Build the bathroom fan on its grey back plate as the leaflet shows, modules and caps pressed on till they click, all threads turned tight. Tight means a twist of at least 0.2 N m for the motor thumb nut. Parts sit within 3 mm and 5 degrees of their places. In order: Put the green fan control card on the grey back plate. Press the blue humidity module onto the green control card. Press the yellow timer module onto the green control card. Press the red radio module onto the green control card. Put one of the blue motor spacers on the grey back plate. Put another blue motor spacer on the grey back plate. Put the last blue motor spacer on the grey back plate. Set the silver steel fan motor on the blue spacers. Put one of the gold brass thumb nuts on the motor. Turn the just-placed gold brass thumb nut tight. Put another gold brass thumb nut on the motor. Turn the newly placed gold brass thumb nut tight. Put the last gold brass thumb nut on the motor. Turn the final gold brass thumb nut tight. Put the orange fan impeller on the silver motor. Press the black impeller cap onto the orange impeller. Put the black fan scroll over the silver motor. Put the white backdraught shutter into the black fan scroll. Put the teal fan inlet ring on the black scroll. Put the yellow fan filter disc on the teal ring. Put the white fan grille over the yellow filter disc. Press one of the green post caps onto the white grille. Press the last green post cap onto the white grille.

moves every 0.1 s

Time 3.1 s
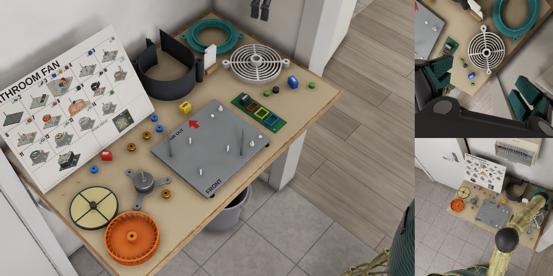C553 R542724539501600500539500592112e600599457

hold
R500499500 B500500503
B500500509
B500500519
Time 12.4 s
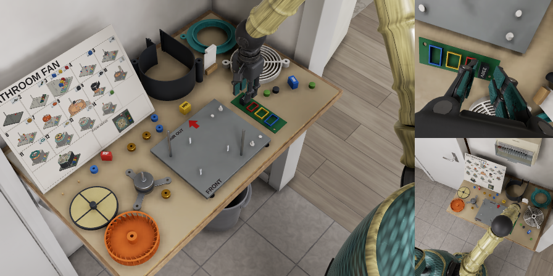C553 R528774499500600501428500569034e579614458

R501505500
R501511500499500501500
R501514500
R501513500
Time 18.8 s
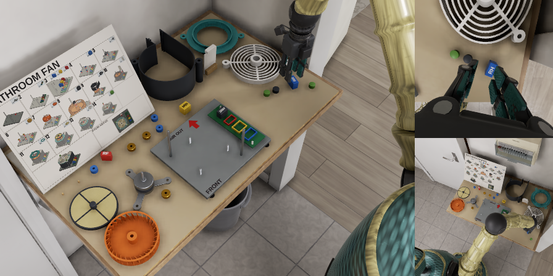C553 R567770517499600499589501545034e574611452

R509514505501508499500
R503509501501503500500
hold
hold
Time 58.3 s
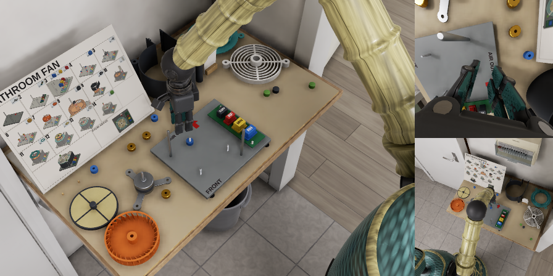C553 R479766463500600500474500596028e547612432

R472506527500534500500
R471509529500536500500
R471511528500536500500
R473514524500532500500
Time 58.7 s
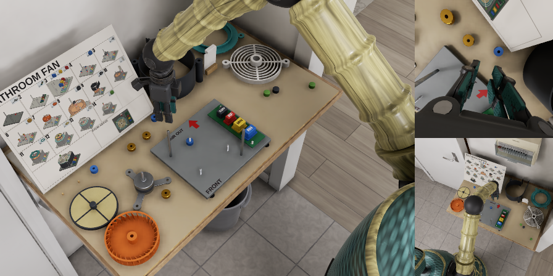C553 R467771475500600499527501596028e534622430

R477515519501526500500
R486516513501517501500
R494516506500508501500
R499510502
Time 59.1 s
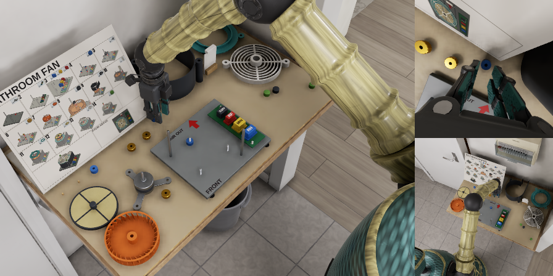C553 R461778480500600499548501588028e526631430

hold
R500499499501500500500
hold
hold
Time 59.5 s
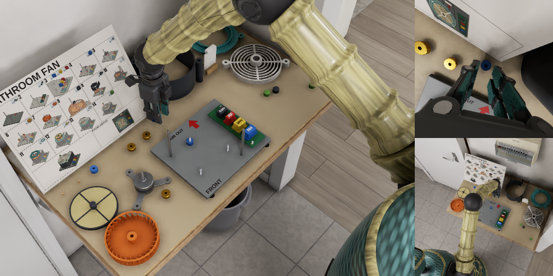C553 R461778480500600500548500588028e525631430

R500506500
R500511500
R499513499
R499511499
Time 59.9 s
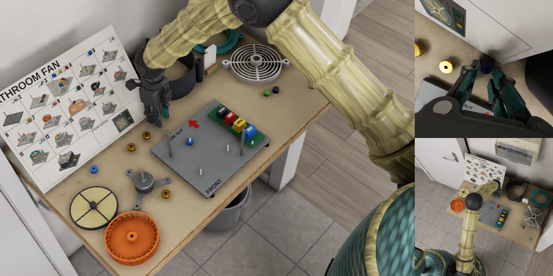C553 R461783480500600500548500588028e524634431

R500506500
hold
hold
R500500499500501500472
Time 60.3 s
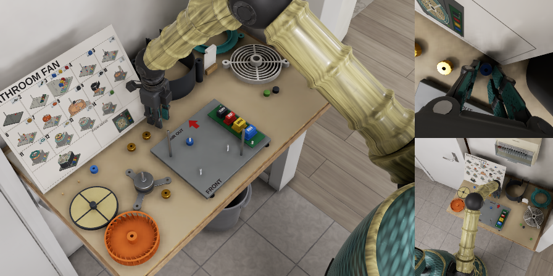C553 R461783480500600500548500588028e523635431

hold
hold
hold
R500498500
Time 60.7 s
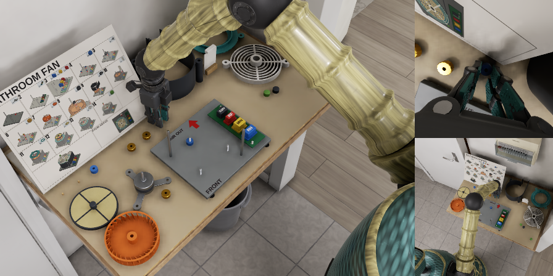C553 R461784480500600500549500587020e523635431

R500492500
R501483498
R505471493
R510463486e514470482
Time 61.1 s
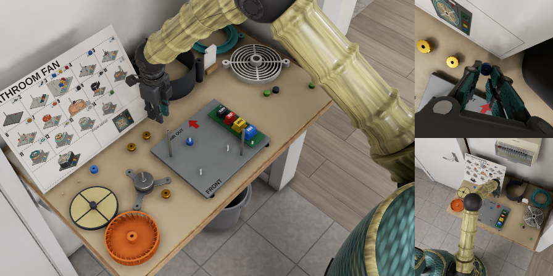C553 R462774478500600500549500587020e526629429

R516461476e517465476
R521463469e521462473
R524465466e523463472
R524466465e525464472
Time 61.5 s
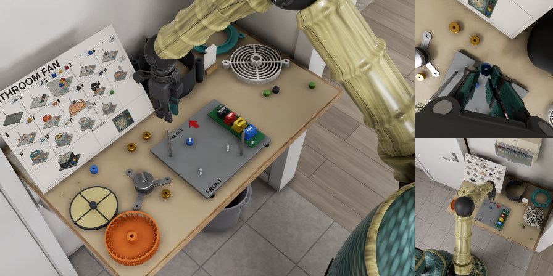C553 R471758465499600501549500587020e535613417

R524465465e526466471
R524466466499499499500e527468470
R524473466e525473472
R523483466e521478475
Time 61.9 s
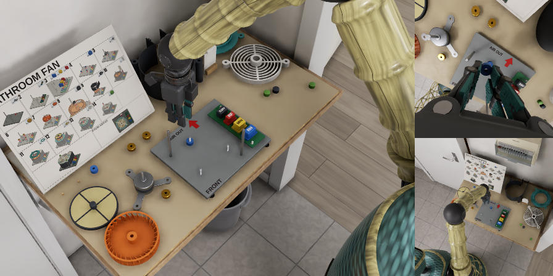C553 R482745450499600500548500588020e546599404

R522501467e512487481
R522519468e502496488
R522531468
R521535468
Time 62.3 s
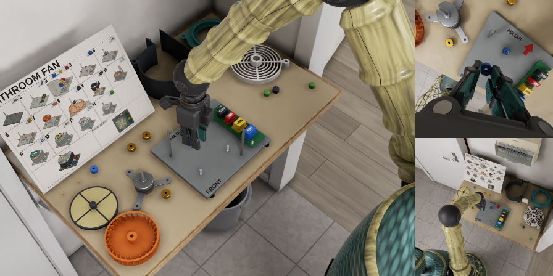C553 R492754436500600500548500588020e548596397

R520536472
R516535478
R510530487
R504522494
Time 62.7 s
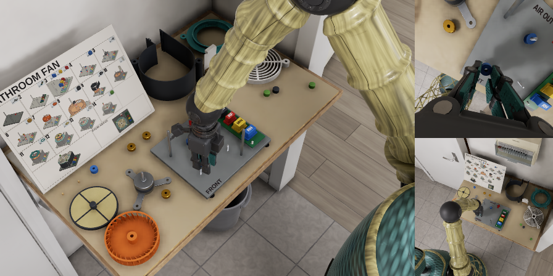C553 R498768428500600500548500588020e542601399

R501511498
R500502499
hold
hold
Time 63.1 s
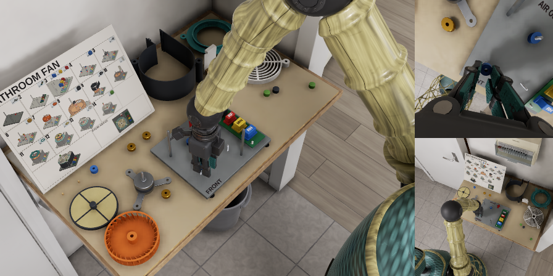C553 R498770427500600500548500588020e540603400

hold
R500502501
R500505501501500501500
R500506500
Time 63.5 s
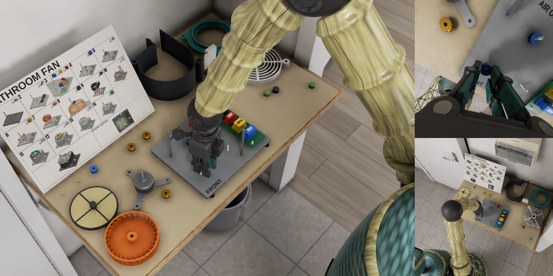C553 R498772428499600500548500588020e539603401

R500505500
R501504500
R500504500
R500505500
